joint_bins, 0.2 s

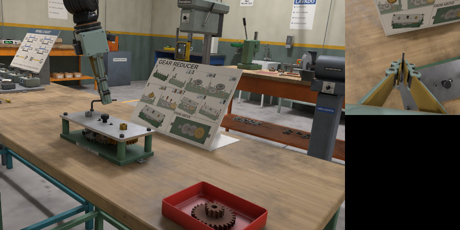R joints -5 25 122 -19 20 44, 718 26 127, 24 -9 -97, -38 -93 -1, 5. Torso joints 81. Base. Camera 36 -883 356, 74 63 -24, 66 -75 7

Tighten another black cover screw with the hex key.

126 129 125 115 140 184 0 128 128 128 128
